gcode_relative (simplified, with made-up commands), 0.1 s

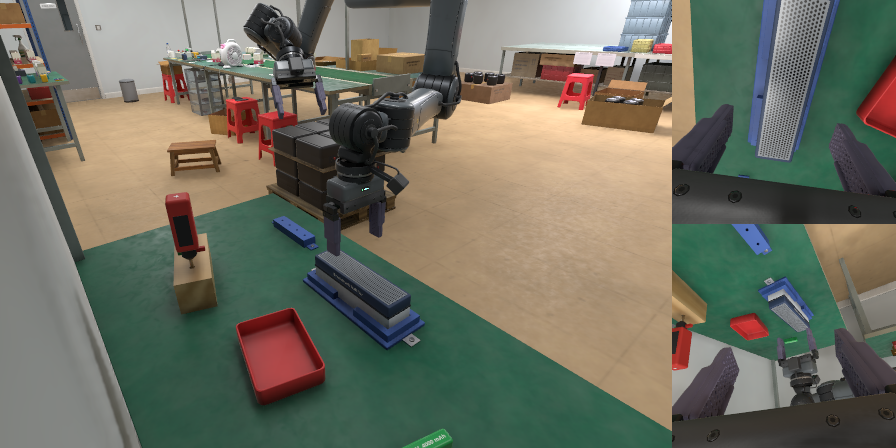R 303 54 313, 11 64 -76, -98 17 0, 94. L 358 398 144, 0 0 -100, 98 18 0, 94. Base. Camera 687 949 515, -41 -78 -47, -88 47 -2

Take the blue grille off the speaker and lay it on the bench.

T2 G91 G1 X0.2 Y3.2 Z-15.0 A0.0 B0.0 C0.0 S74.0
